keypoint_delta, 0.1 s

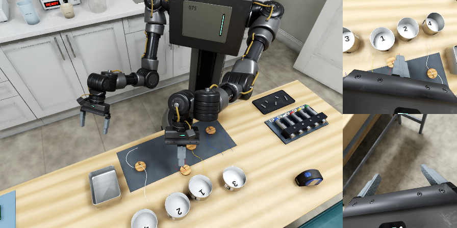R -355 792 603, -20 81 -55, -94 0 34, 110. L 31 670 363, -1 84 -54, -100 -1 0, 0. Camera 1555, 0 76 65, 100 0 0

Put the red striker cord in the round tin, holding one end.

R500500500 L521468506486499501486499496
